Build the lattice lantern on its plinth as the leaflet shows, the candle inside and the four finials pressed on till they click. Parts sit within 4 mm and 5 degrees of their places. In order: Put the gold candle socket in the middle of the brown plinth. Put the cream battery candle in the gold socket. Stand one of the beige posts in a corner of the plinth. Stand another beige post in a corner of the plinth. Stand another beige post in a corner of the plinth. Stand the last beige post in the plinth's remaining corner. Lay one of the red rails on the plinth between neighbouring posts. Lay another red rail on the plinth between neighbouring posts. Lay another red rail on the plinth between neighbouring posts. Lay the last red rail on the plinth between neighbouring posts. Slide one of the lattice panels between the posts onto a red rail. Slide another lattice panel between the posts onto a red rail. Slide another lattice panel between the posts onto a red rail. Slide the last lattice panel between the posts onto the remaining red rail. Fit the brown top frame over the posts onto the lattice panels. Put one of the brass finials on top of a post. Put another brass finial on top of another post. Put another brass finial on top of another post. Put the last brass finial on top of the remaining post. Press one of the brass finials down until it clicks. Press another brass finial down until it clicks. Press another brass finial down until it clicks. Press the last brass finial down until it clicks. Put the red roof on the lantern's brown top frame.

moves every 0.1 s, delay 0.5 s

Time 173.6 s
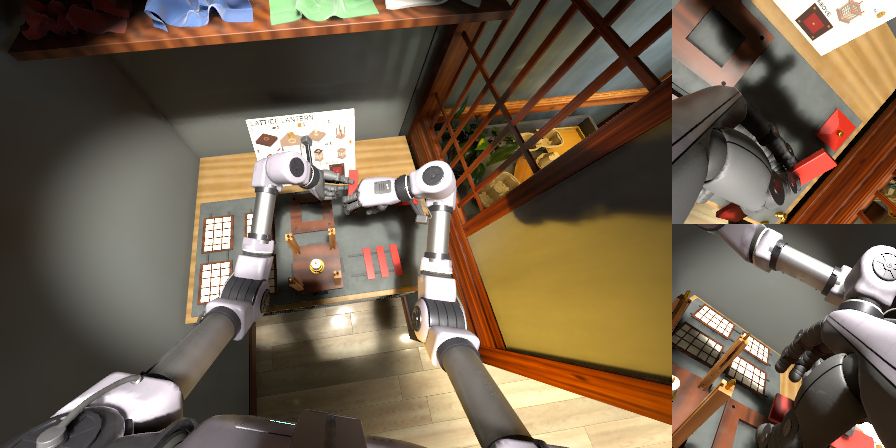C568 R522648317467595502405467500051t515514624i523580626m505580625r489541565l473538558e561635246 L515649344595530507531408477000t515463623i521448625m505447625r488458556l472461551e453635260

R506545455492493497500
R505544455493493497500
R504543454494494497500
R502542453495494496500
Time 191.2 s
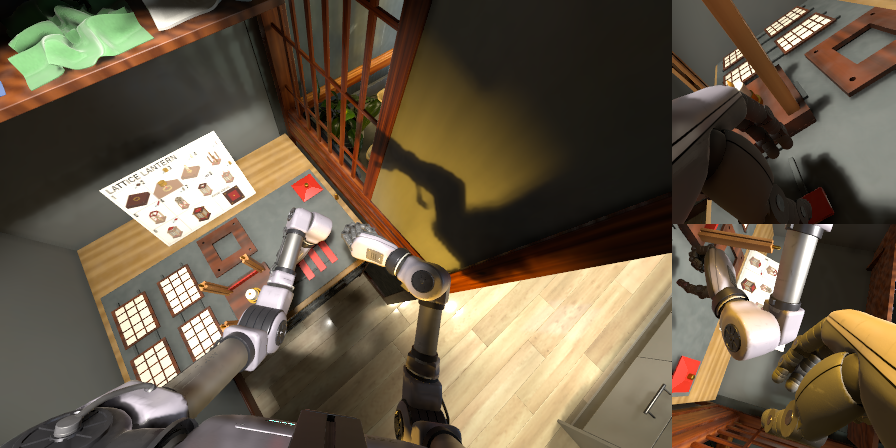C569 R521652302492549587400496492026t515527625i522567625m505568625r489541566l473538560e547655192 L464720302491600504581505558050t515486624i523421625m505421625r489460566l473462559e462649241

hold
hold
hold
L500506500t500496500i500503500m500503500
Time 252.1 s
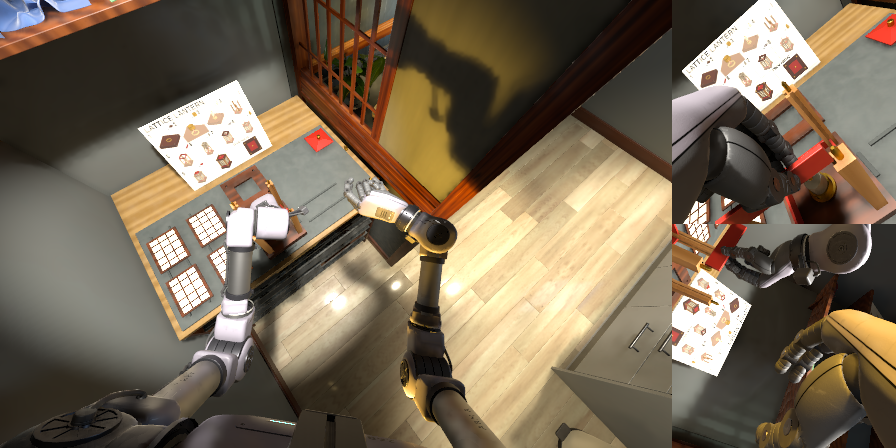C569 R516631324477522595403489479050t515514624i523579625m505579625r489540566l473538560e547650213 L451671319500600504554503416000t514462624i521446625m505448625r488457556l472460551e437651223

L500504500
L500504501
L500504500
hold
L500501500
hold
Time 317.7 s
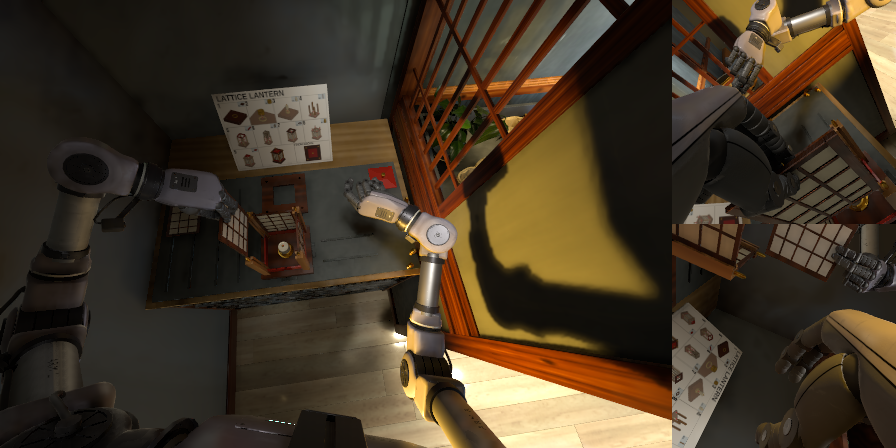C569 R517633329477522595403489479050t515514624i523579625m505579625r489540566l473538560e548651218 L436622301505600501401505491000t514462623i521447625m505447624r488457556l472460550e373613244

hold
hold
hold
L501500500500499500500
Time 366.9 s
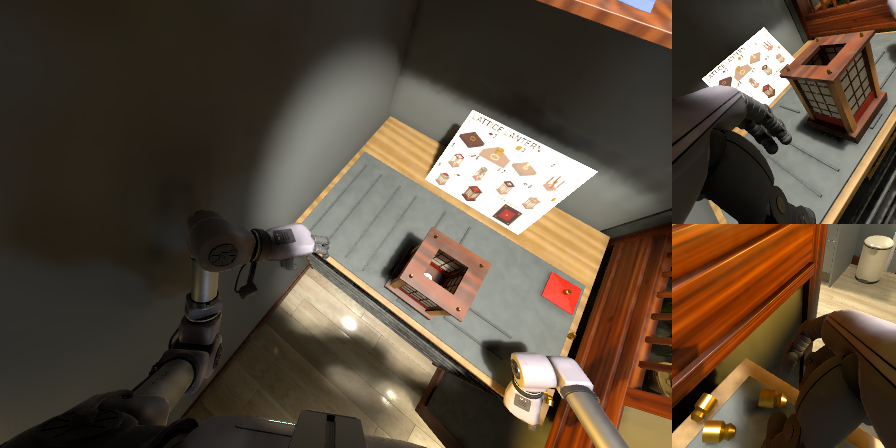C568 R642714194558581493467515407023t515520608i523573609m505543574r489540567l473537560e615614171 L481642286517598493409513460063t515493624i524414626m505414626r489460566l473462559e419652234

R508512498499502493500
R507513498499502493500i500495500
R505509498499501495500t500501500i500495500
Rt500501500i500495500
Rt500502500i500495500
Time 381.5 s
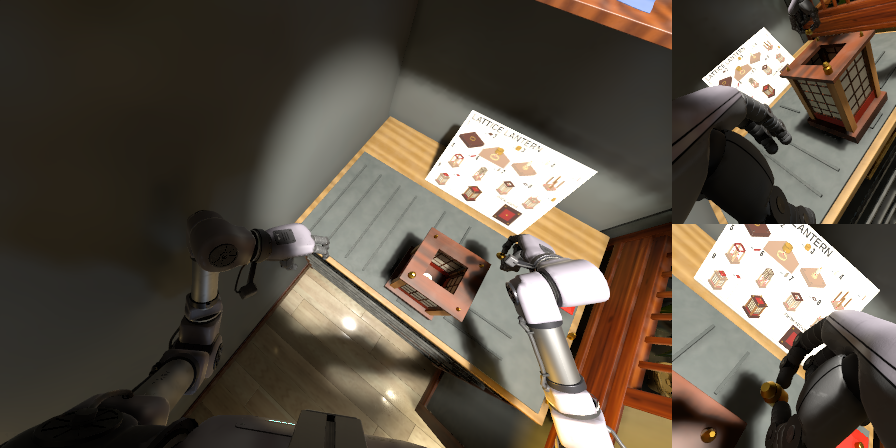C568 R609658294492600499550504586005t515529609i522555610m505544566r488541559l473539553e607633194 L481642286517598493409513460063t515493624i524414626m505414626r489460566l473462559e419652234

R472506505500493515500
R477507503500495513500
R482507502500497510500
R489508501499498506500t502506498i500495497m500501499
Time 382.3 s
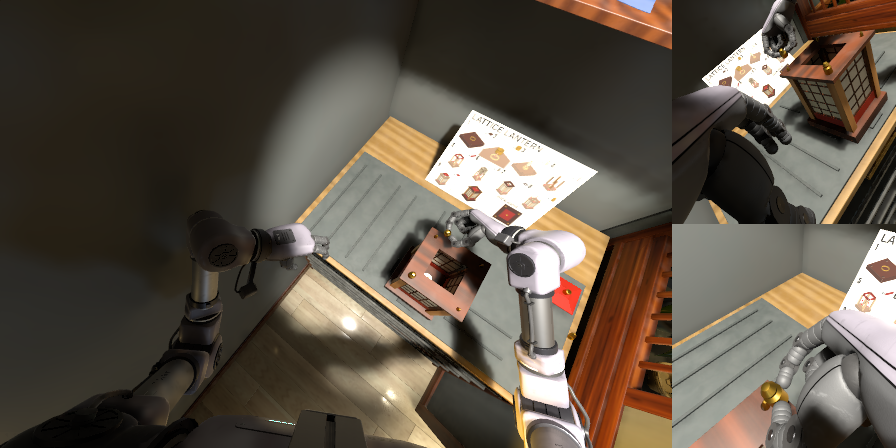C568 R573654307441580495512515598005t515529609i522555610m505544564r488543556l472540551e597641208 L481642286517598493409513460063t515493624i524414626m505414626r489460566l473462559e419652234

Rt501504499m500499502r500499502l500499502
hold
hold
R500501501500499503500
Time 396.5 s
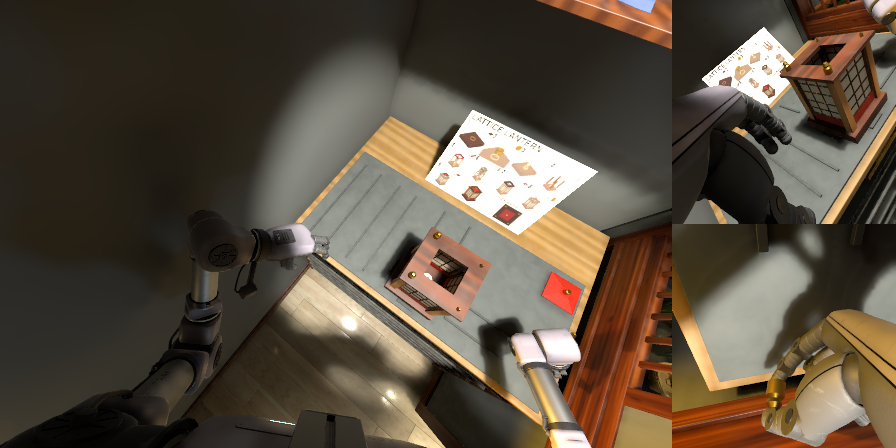C568 R654705205531533411533585542011t515528625i522564626m505544567r488541560l473539554e604629173 L481642286517598493409513460063t515493624i524414626m505414626r489460566l473462559e419652234

R498500503523523478500
R497501503523523479500
R496501503524522480500
R496501502525521480500
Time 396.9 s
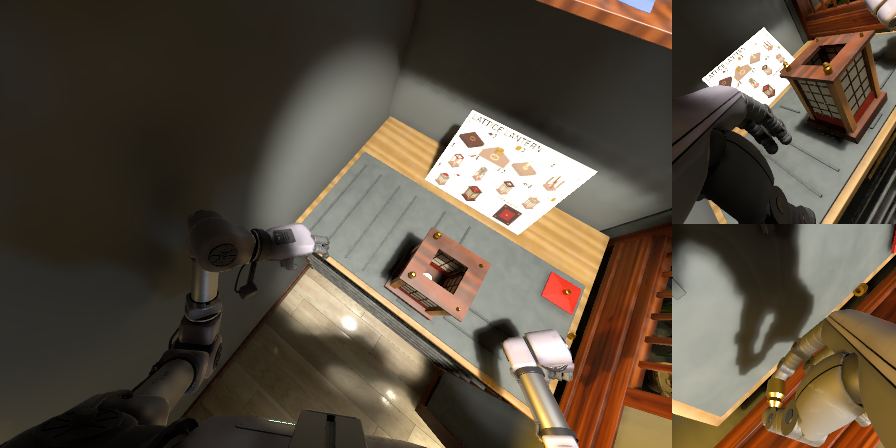C568 R652705207514550415575551543011t515528625i522564626m505545565r488542558l472540552e601629171 L481642286517598493409513460063t515493624i524414626m505414626r489460566l473462559e419652234

R497501502526521481500
R496502502527521482500
R495502502528522483500
R495502501528521484500
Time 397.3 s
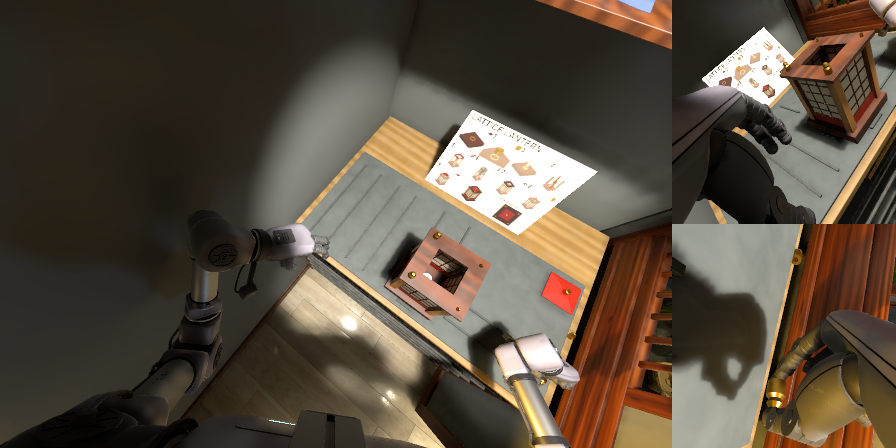C568 R651707209509574433597509522011t515529624i522564626m505545563r488543556l472540551e599630167 L481642286517598493409513460063t515493624i524414626m505414626r489460566l473462559e419652234

R495501501529521484500
R495501501529521486500
R495502502530520488500
R495504502528519489500
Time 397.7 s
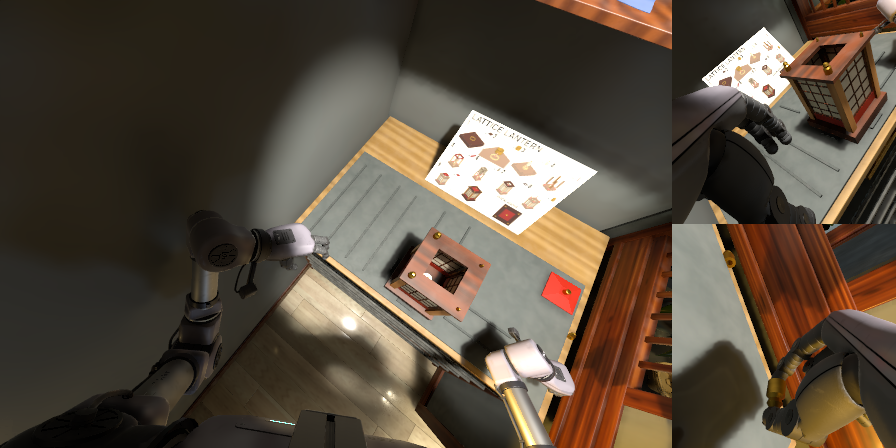C568 R650708212516592463597478487011t515529624i522564626m505545563r488543556l472540551e595630163 L481642286517598493409513460063t515493624i524414626m505414626r489460566l473462559e419652234

R496507500522515492500
R497511500516511495500
R499514500509506497500t502508498i499492498
R499514501t502505499i499494499m500500502r500499501l500499501
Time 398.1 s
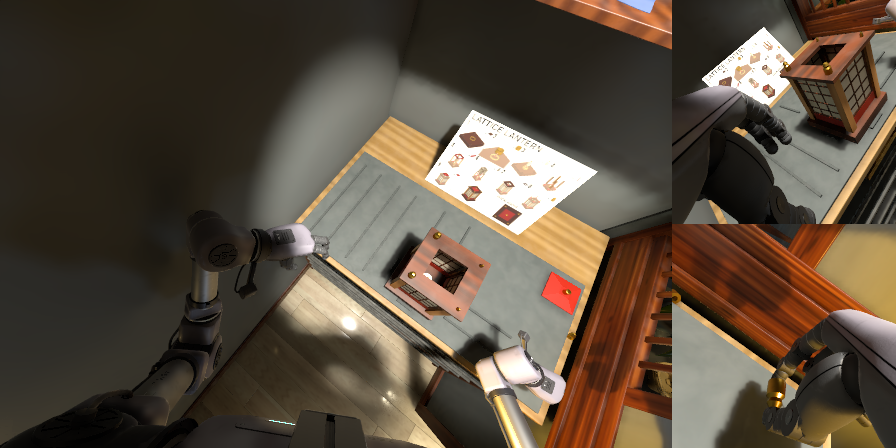C568 R648709213532595497579472446011t515529624i522564626m505545563r488543556l472540551e590632160 L481642286517598493409513460063t515493624i524414626m505414626r489460566l473462559e419652234

R499511501m500500503r500499503l500499502
R500507500m500499504r500499503l500499503
Rt501506499r500499503
hold
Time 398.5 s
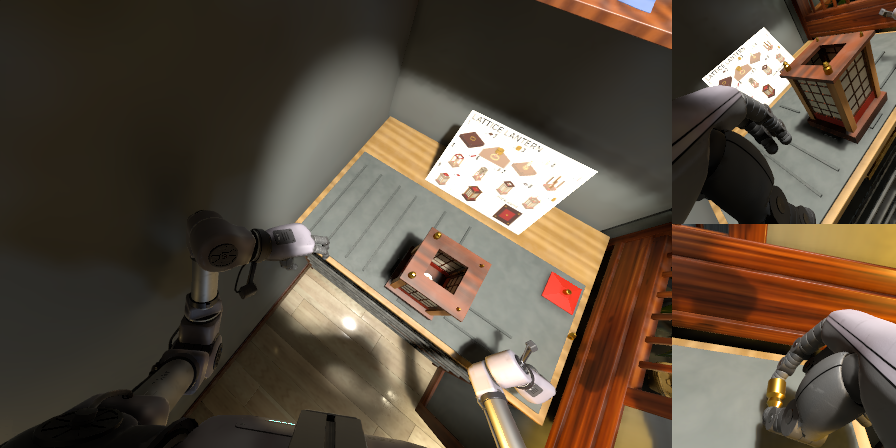C568 R647711215545587520561486422011t515529624i522564626m505545563r488543556l472540551e585634159 L481642286517598493409513460063t515493624i524414626m505414626r489460566l473462559e419652234

Rt500507499i499492498
Rt500508498i499491497m500500499r500500499
Rt500506499i499493498l500500499
Rt500502500i500498500m500500499r500500499l500500499
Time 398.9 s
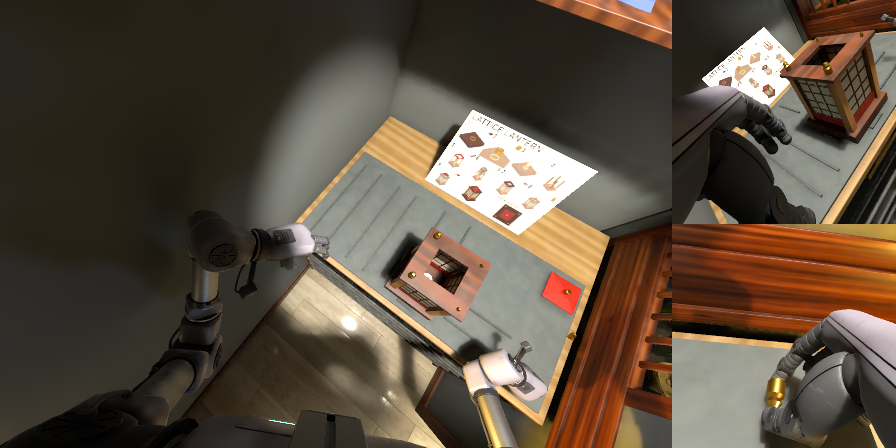C568 R646716215546586522560488421011t516528625i522564626m505544566r488542558l473539553e582637161 L481642286517598493409513460063t515493624i524414626m505414626r489460566l473462559e419652234

Rt500499500i500501500m500500501r500500501l500500501
Ri500501500l500500501
R501501500t500498500
Rt500498500i500501500
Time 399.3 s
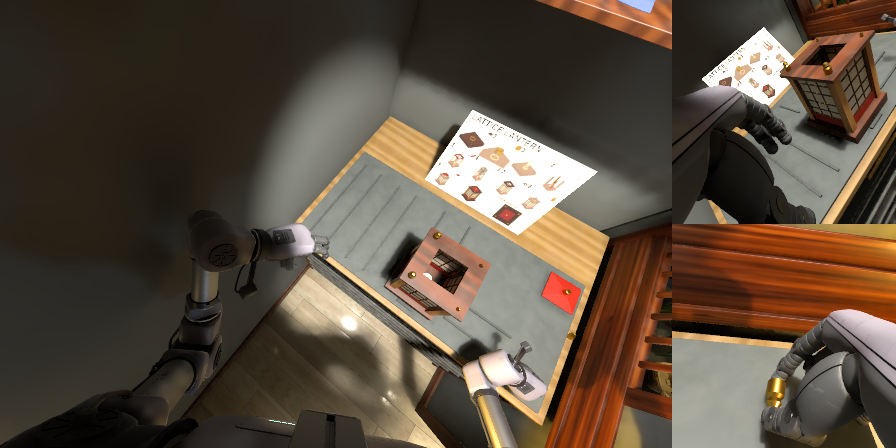C568 R646716215546586522560488421010t516528625i522564626m505544567r488541560l473539554e582637161 L481642286517598493409513460063t515493624i524414626m505414626r489460566l473462559e419652234

R500500500t500496500i500503500
R499498500t500492500i501507499m500500502r500499502l500499501
R498493499t499487500i501508499m500500504r500499504l500499503
R496485498t499493500m500500505r500499504l500499504
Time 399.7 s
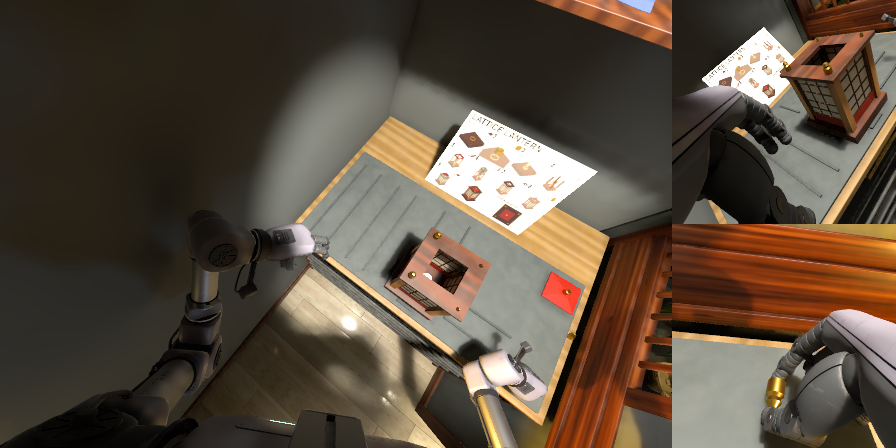C568 R646716215546586522560488421012t516528625i522566626m505544567r488541560l473539554e582637161 L481642286517598493409513460063t515493624i524414626m505414626r489460566l473462559e419652234

R494478497t499498500i500502500m500500504r500500503
R494480497m500500503r500500502l500500502
R496486498
R498493499t500501500
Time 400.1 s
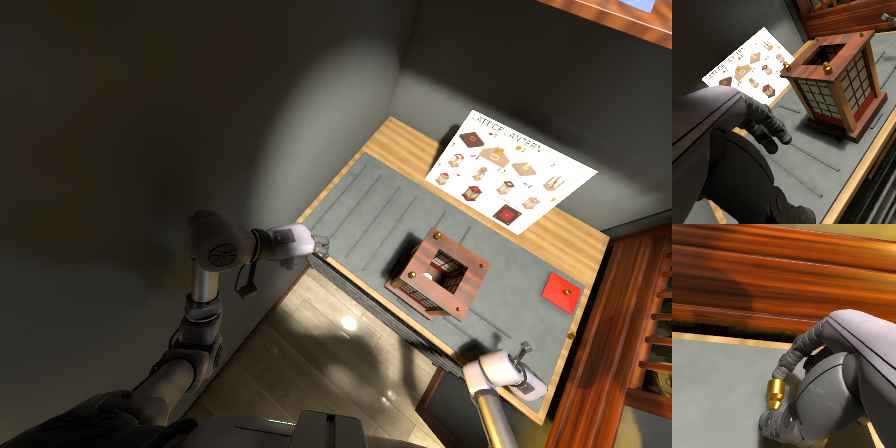C568 R646716215546586522560488421018t516524625i522569626m505544568r488541561l473539555e582636161 L481642286517598493409513460063t515493624i524414626m505414626r489460566l473462559e419652234

hold
R500500500
hold
B499500501
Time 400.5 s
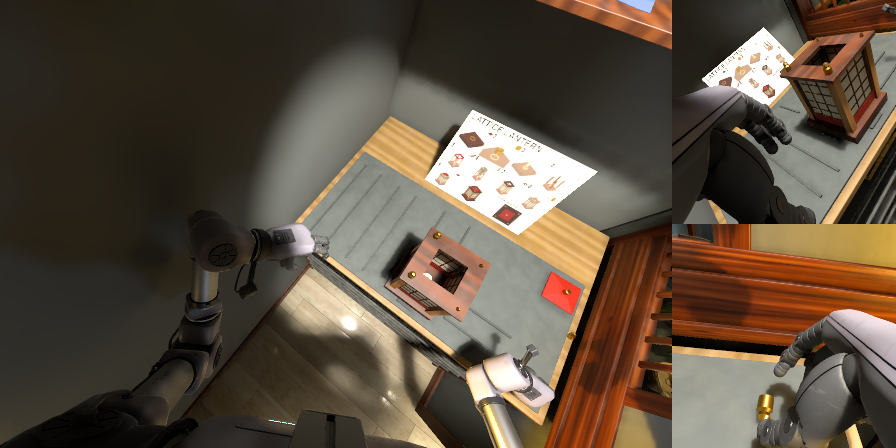C568 R644707214546586521560488421026t515517625i523575626m505543574r489540565l473538559e585632156 L481642286517598493409513460063t515493624i524414626m505414626r489460566l473462559e419652234

B491502510
B477505527
B462507544
B453508555
B448508561
B452508555
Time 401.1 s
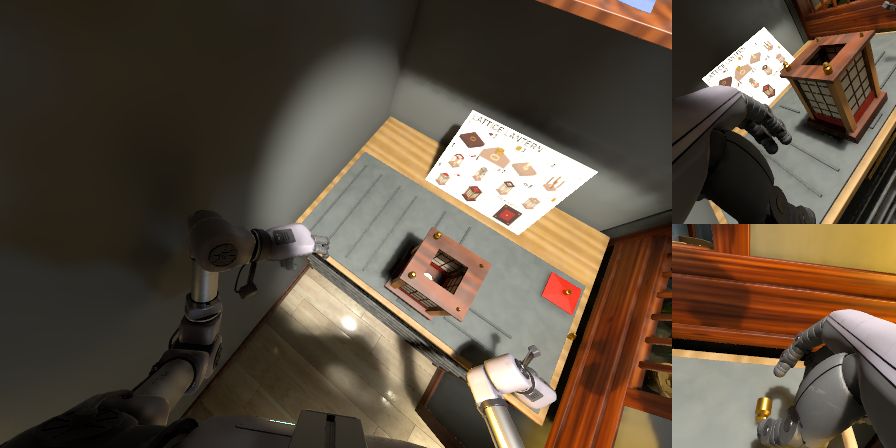C568 R644706214546586522560488421026t515518625i523575626m505543574r489540566l473538559e586630155 L481642286517598493409513460063t515493624i524414626m505414626r489460566l473462559e419652234

B461507545
B476504529
B490501513
hold
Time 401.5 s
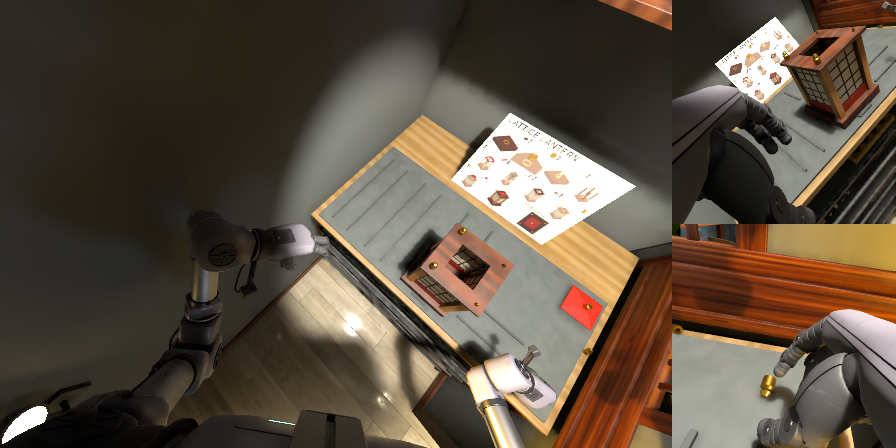C569 R647704209546586522561487422026t515518625i523574626m505543574r489540566l473538559e590628150 L484639280517598493410513459063t515493624i524414626m505414626r489460566l473462559e422650227

hold
hold
hold
hold
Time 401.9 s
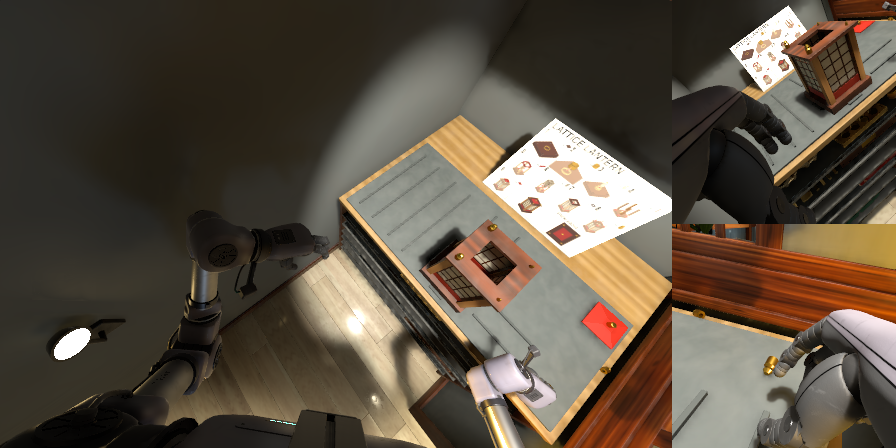C569 R643707205546586521560487421026t515518625i523574626m505543574r489540566l473538559e585631148 L480643278517598493409513460063t515493624i524414626m505414626r489460566l473462559e418653227

hold
Rt499499500i500502501
Rt500492501i501510502
Rt500481501i502520501
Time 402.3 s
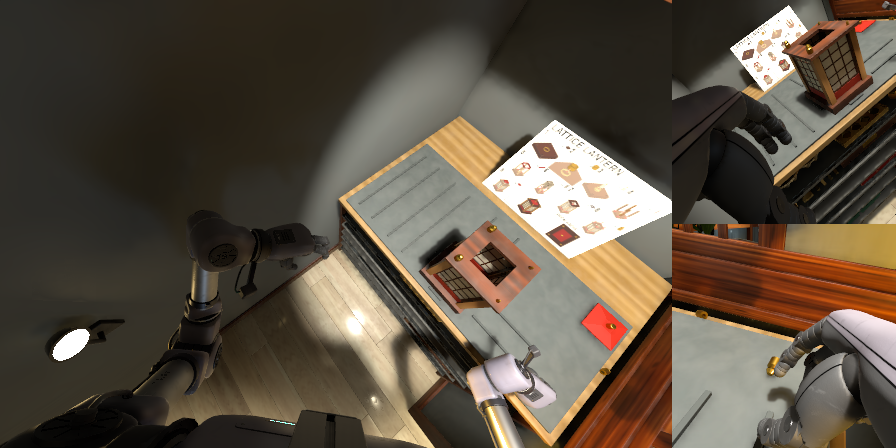C569 R648704211546586521560487421026t515518625i523574626m505543574r489540566l473538559e590628153 L485639283517598493409513460063t515493624i524414626m505414626r489460566l473462559e423649231

Rt500474499i502524499
Rt500478497i502519497
hold
hold
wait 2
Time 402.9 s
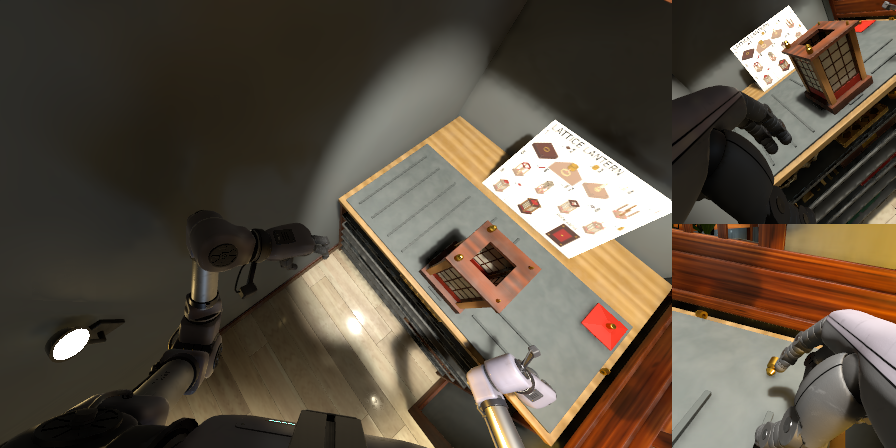C569 R648703211546586521560487421040t515510626i524586628m505543574r489540566l473538559e590628153 L485639283517598493409513460063t515493624i524414626m505414626r489460566l473462559e423649231

hold
hold
hold
hold
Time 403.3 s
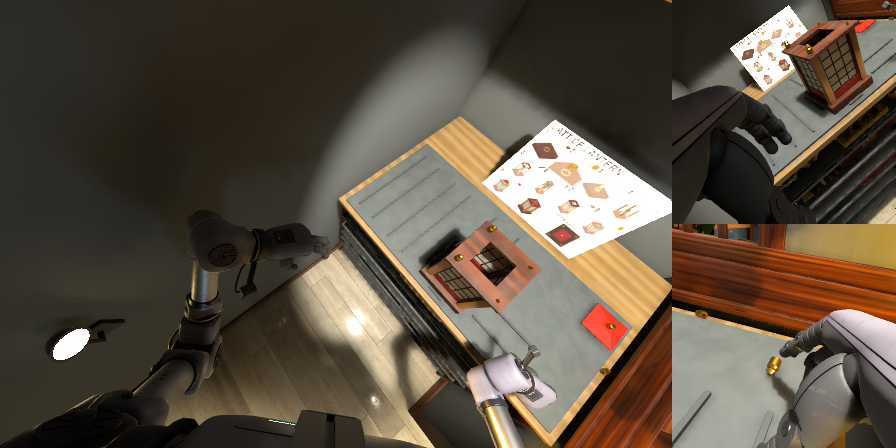C569 R648703211546586521560487421069t515488623i525601626m505543574r489540566l473538559e590628153 L485639283517598493409513460063t515493624i524414626m505414626r489460566l473462559e423649231

R500500500499499500500t500502501i500502500
R502500500496497500500t500510502i500498500
R503499500491493501500t500513501i499494500
R506498500484488502500t500514500i499491500
R508498499477483503500t500511494i499491499
R509499500473481503500t500510490i499490495
R510499500472481503500t500509486i499490490
R510500500471481504500t500509489i499490487
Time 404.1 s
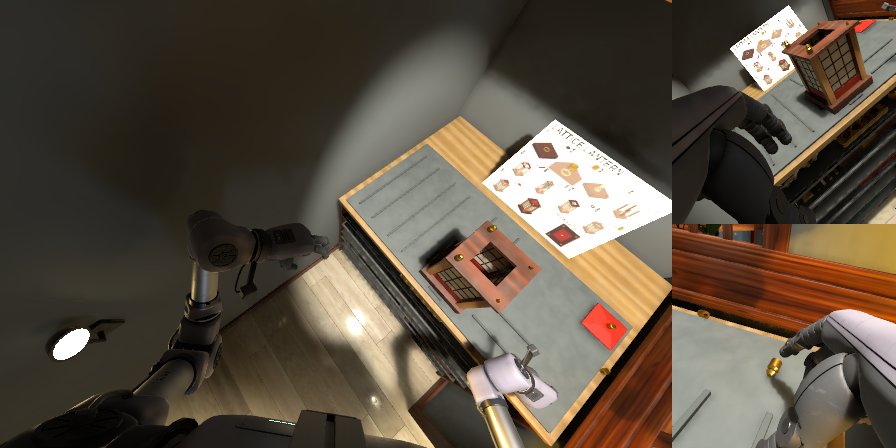C569 R648704210545587519562484424063t515494624i525600626m505543574r489540566l473538559e590628153 L485639283517598493409513460063t515493624i524414626m505414626r489460566l473462559e423649231

R511500499471481505500t500507494i499491489
R511501499471482506500i500496494
R511503499470482507500t500504499i500497498
R511505498471482507500t500502500
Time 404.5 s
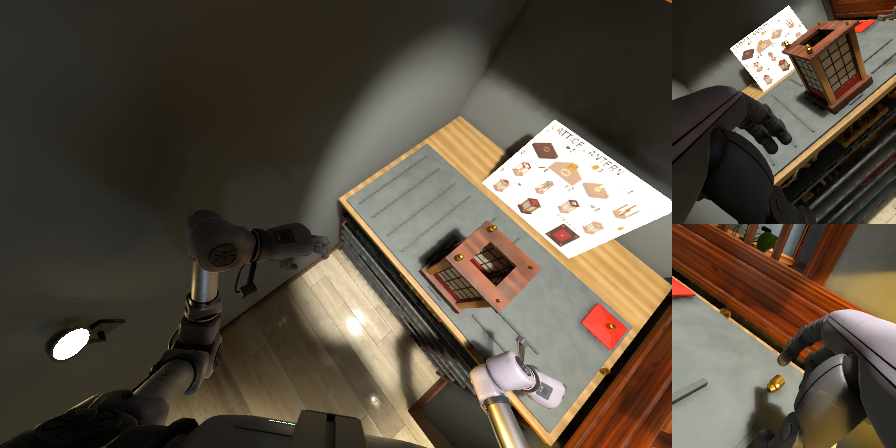C569 R651703209539592497580465452040t515510617i524586623m505543574r489540566l473538559e591628154 L485639283517598493409513460063t515493624i524414626m505414626r489460566l473462559e423649231

R512507496471482508500t501504499i500497499m500500499
R513511494475485508500t500501500i500499500m500500501
R513514493480488507500i500499500m500500501
R510513492487492505500t500502500i500497500m500500499r500500499l500500499
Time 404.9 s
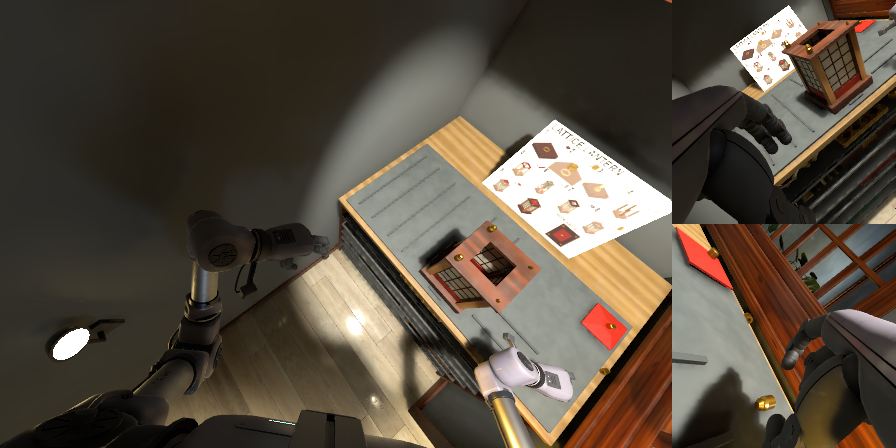C569 R656703208537588470591459489027t515518609i524576610m505543574r489540566l473538559e593630158 L485639283517598493409513460063t515493624i524414626m505414626r489460566l473462559e423649231

R506509493494496503500t500499500i500499500m500500499r500500501l500499500
R503505495498498502500
Rm500500501r500500501l500500501
hold
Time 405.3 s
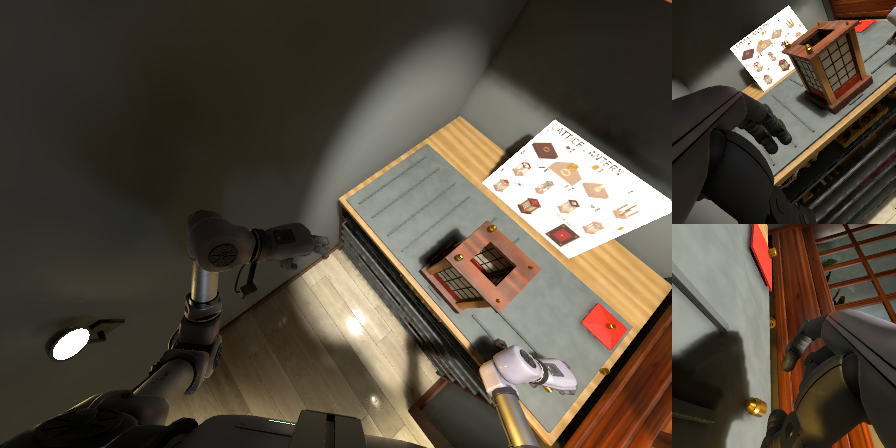C569 R662707205538573443592476531022t516521608i523574609m505543574r489540566l473538559e594631161 L485639283517598493409513460063t515493624i524414626m505414626r489460566l473462559e423649231

R500500501
R501501500t500502500i500498500
R503504497t500505500i500495500
R504508492501499501500t500505500
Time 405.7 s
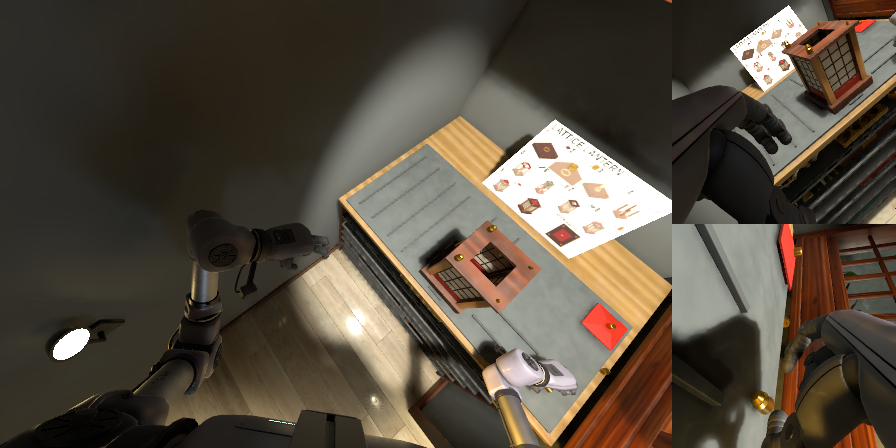C569 R664710202539569438591483538022t516521608i523572609m505543573r489540566l473537559e594632163 L485639283517598493409513460063t515493624i524414626m505414626r489460566l473462559e423649231

R505511489502498501500i500495500
R506512488502498501500i500495500
R504508493t500501500i500495500
R502503497501500501500t500502500i500495500
Rt500503500i500495500
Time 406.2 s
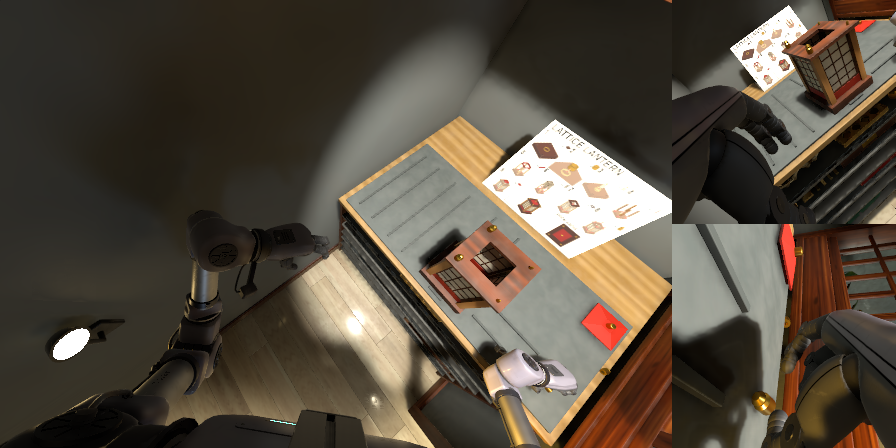C569 R665710202539569439591483538021t516521608i523572609m505543574r489540566l473538560e595632163 L485639283517598493409513460063t515493624i524414626m505414626r489460566l473462559e423649231

Rt500503500i500495500
Rt500504500i500495500
Rt500504500i500495500
Rt500499500i500499500
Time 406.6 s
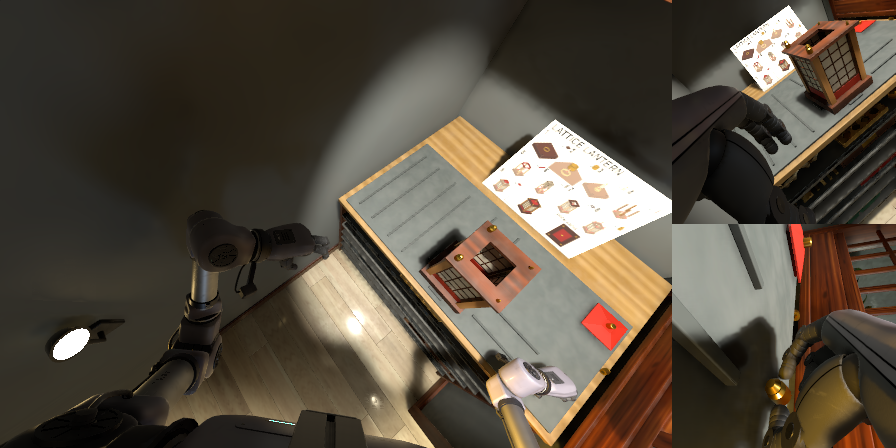C569 R667715198539571441590484540013t516526608i522564609m505543574r489540566l473538560e594632162 L485639283517598493409513460063t515493624i524414626m505414626r489460566l473462559e423649231

Rt500502499i500498498m500500499r500500499l500500499
Rt501505497i500496496m500500497r500500497l500500497
R500500500i500496497
R500497501t501506498i500494498m500500497r500500497l500500497
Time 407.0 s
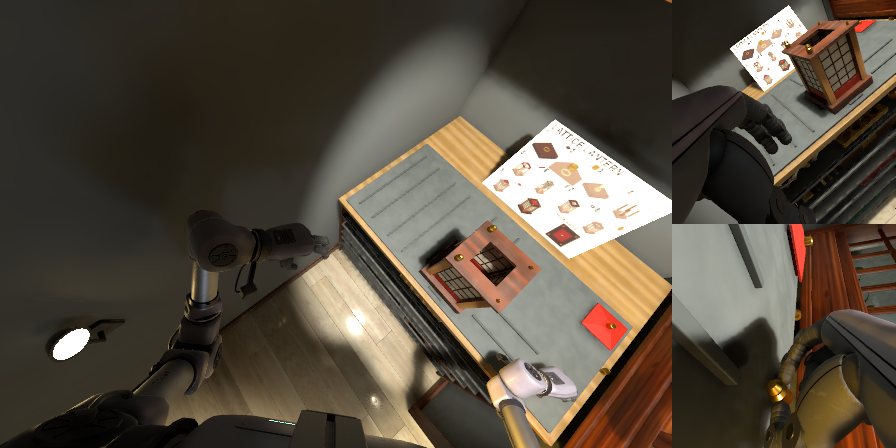C569 R667715197538571441590484540007t516529608i522559610m505543574r489540566l473538560e595631162 L485639283517598493409513460063t515493624i524414626m505414626r489460566l473462559e423649231

R498492503m500500497r500500497l500500498
R494484507502500497500m500500497l500500498
R489476511505501493500m500500497r500500497l500500498
R479469517512502488500m500500497l500501498
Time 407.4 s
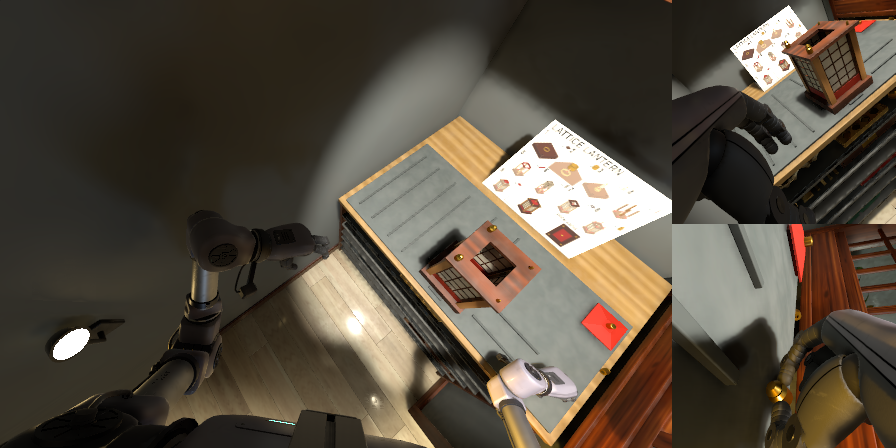C569 R667715197538571441590484540006t515530608i522557609m505544573r489540565l473538558e595631162 L485639283517598493409513460063t515493624i524414626m505414626r489460566l473462559e423649231

R470465521519504482500m500500497r500501497l500501498
R465464523526506479500
R464464524531506479500m500500497r500501498l500501498
R465464523535505481500
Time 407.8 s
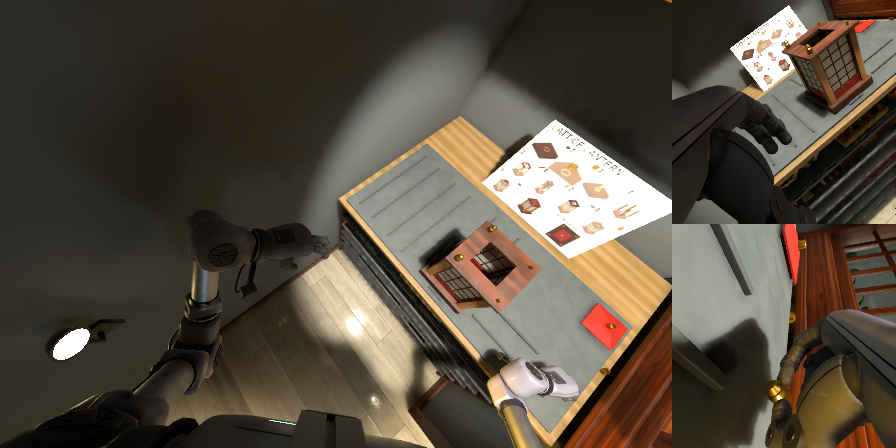C569 R666712199540571442590482540005t516530608i522557610m505544569r489540561l473538555e596630160 L485639283517598493409513460063t515493624i524414626m505414626r489460566l473462559e423649231

R467467521535505484500m500501498r500501498
R470468520536506486500
R472469521537507488500
R474469521538510491500
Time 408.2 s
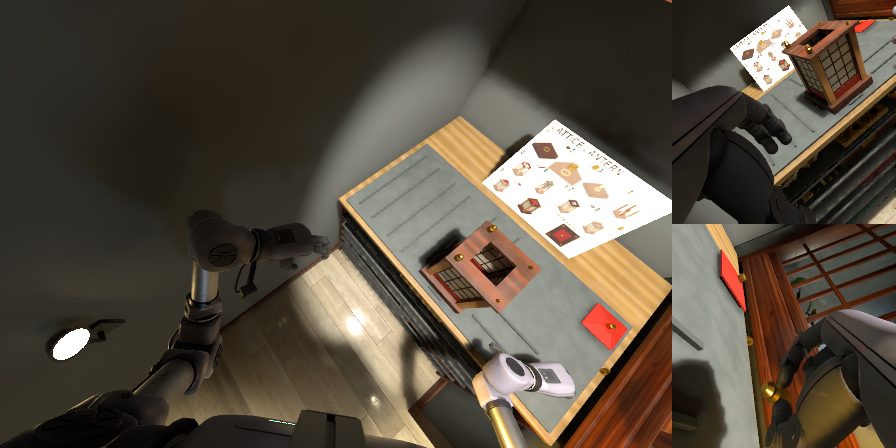C569 R657699207552573456586457529005t515530608i522556610m505544566r488541558l473539553e590629155 L485639283517598493409513460063t515493624i524414626m505414626r489460566l473462559e423649231

R477470521537512494500
R479471523537513496500
R481473523536514498500
R481474524535515500500
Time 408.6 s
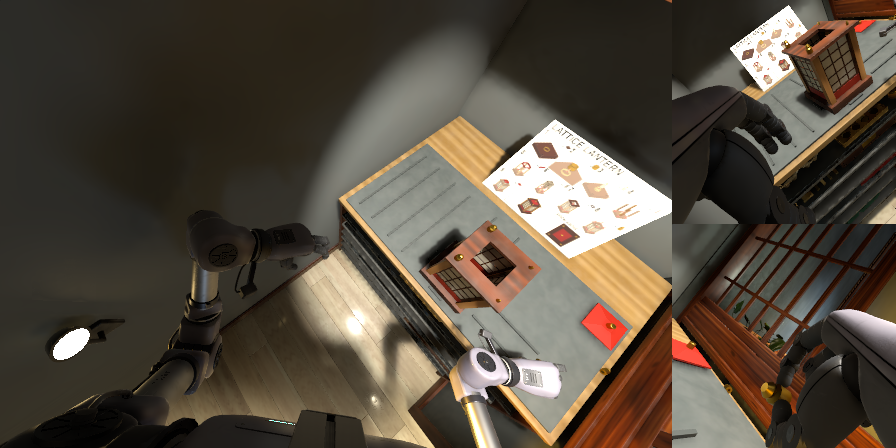C569 R642683218569572489571430492005t515530608i522556610m505544563r488542556l472539551e578633152 L485639283517598493409513460063t515493624i524414626m505414626r489460566l473462559e423649231

R480474526535515502500
R479477528531513505500
R479481530526511507500
R479485531520508508500
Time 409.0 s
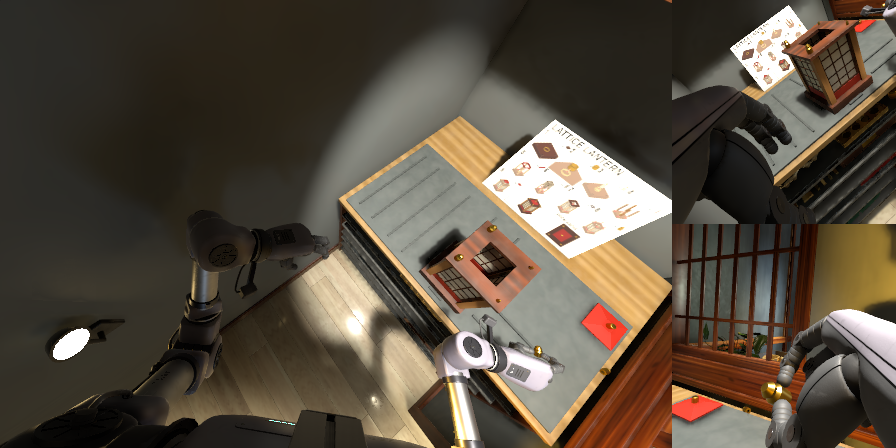C569 R631668230579559518556445438005t515530608i522556610m505545563r488542556l472539551e568640158 L485639283517598493409513460063t515493624i524414626m505414626r489460566l473462559e423649231

R479489530515505508500
R483495524509502508500
R487498519504500507500
R490500515502499506500
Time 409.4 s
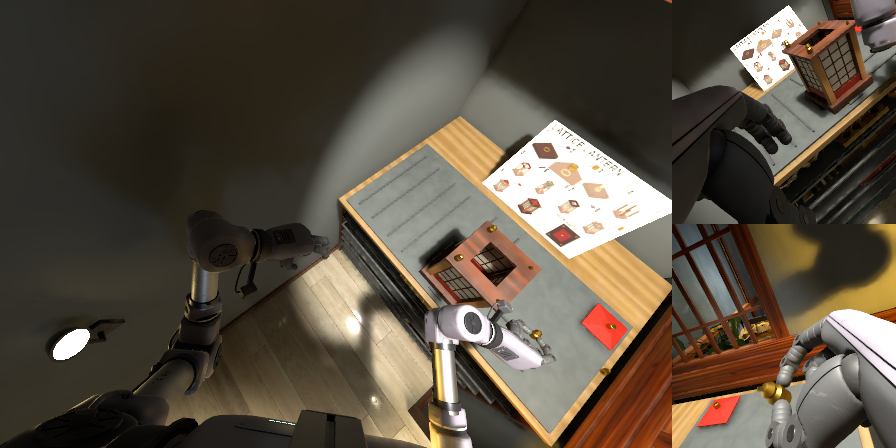C569 R622656241582550529539488409005t515530608i522556610m505545563r488542556l472539551e557649174 L485639283517598493409513460063t515493624i524414626m505414626r489460566l473462559e423649231

R491501512502499505500
R493502509501499504500
R495503507501498503500
R498505504
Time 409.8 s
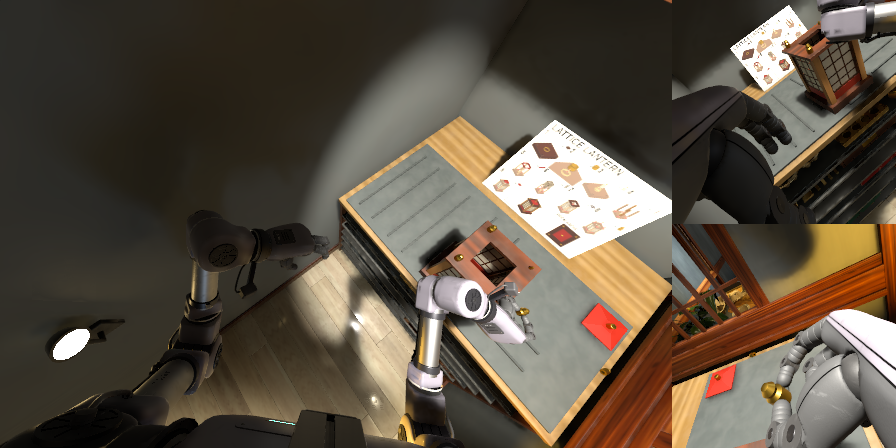C569 R613652254578552534531515406005t515530608i522556610m505545563r488542556l472539551e546652191 L485639283517598493409513460063t515493624i524414626m505414626r489460566l473462559e423649231

R499507501
R500506500
R500504500
hold
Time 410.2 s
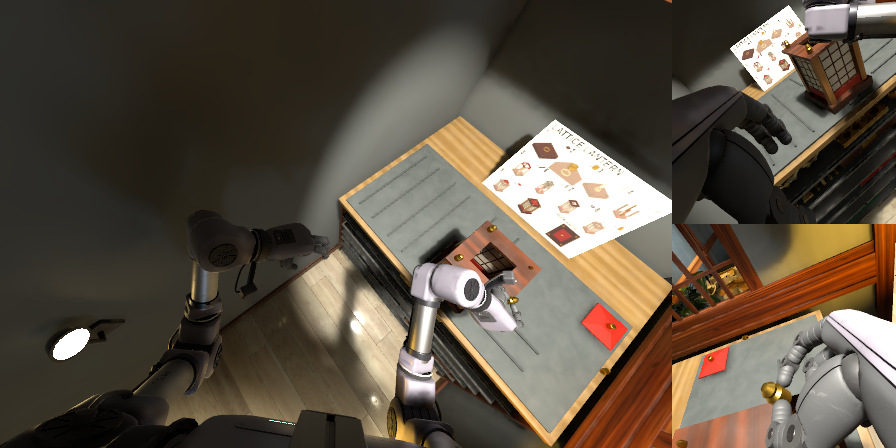C569 R609652260574557536530519407005t515530608i522556610m505545563r488542556l472539551e542652198 L485639283517598493409513460063t515493624i524414626m505414626r489460566l473462559e423649231

hold
hold
R500500499501500498500
R500501499502500496500
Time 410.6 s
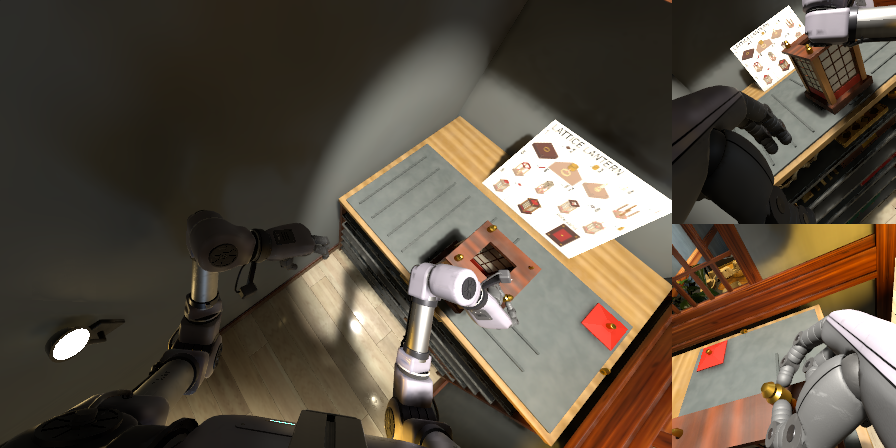C569 R608655261572558537531521407005t515530608i522556610m505545563r488542556l472539551e541652198 L485639283517598493409513460063t515493624i524414626m505414626r489460566l473462559e423649231

R499502498503500493500
R499502497504500491500
R499502498504500493500
R499502499503500495500
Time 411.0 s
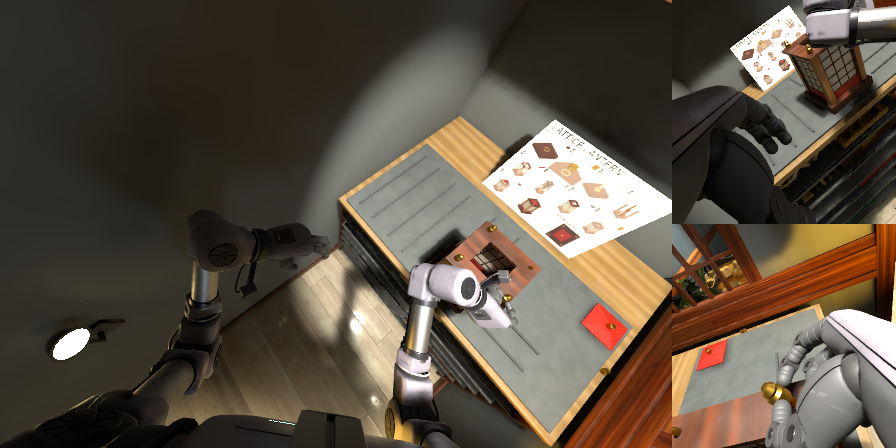C569 R608655261573558537531521407005t515530608i522556610m505545563r488542556l472539551e541652197 L485639283517598493409513460063t515493624i524414626m505414626r489460566l473462559e423649231

R500500500
hold
hold
hold
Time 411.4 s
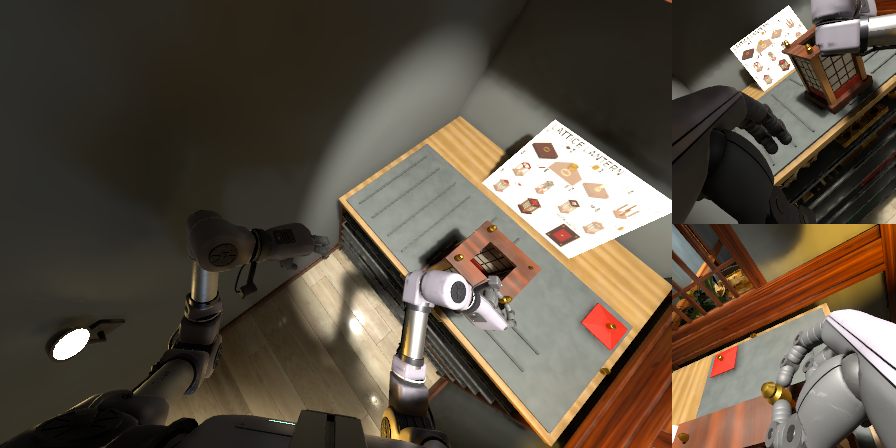C569 R608655260578548540533522408005t515530608i522556610m505545563r488542556l472539551e538652194 L485639283517598493409513460063t515493624i524414626m505414626r489460566l473462559e423649231

hold
R500501500500500499500
R500501500501500498500
R500502499501500498500
hold
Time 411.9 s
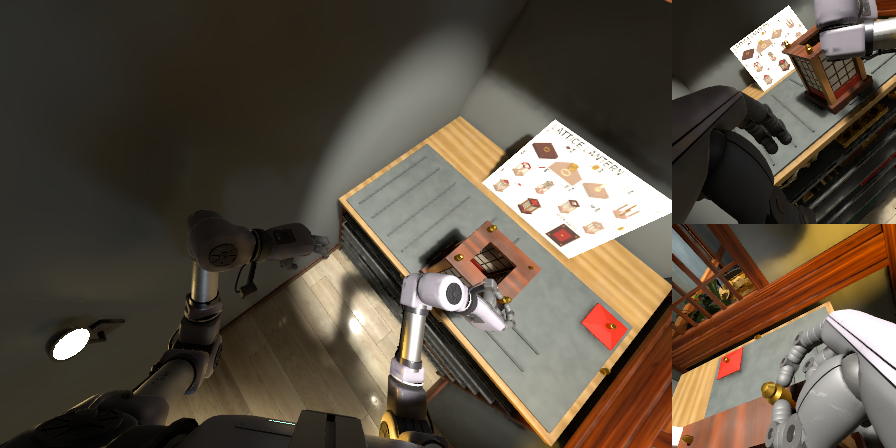C569 R608655260580545541534522409005t515530608i522556610m505545563r488542556l472539551e537651192 L485639283517598493409513460063t515493624i524414626m505414626r489460566l473462559e423649231

R500502500500500499500
R500503500
R500505500
R500506500
R500505500
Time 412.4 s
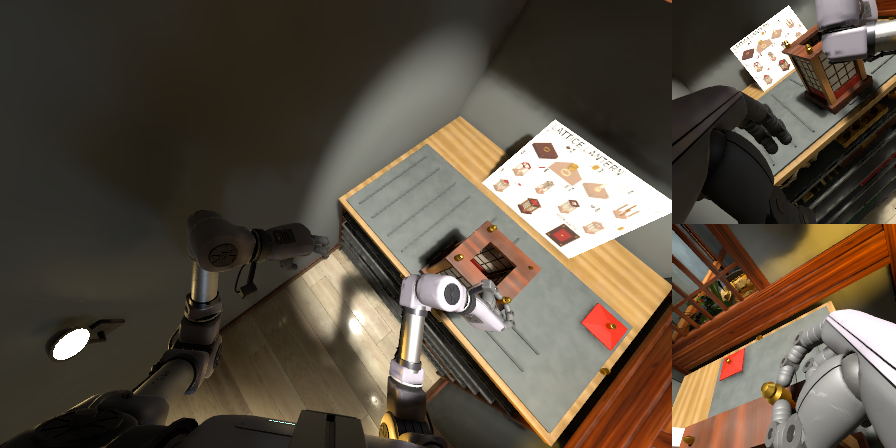C569 R608656260581543541535522409005t515530608i522556610m505545563r488542556l472539551e537651191 L485639283517598493409513460063t515493624i524414626m505414626r489460566l473462559e423649231

R500504500
R500502500
hold
hold
